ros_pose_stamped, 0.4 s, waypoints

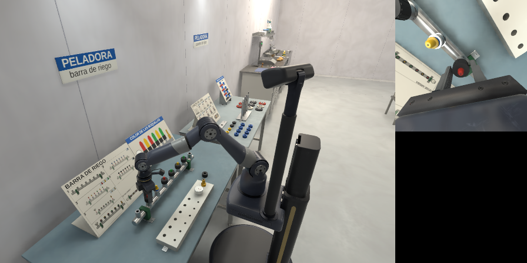R 515 364 111, 0 1 -100, -90 44 0, 44. Base. Camera -69 986 925, 38 -80 -47, -90 -43 -1
pose: {position: {x: 0.5148, y: 0.3643, z: 0.1113}, orientation: {x: -0.530, y: 0.848, z: 0.002, w: 0.002}}
gripper: {position: 0.0438}
base: {forward: 0.0000, left: 0.0000, turn_left: 0.000}

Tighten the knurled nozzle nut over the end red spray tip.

pose: {position: {x: 0.5154, y: 0.3641, z: 0.1113}, orientation: {x: -0.864, y: 0.503, z: 0.000, w: 0.002}}
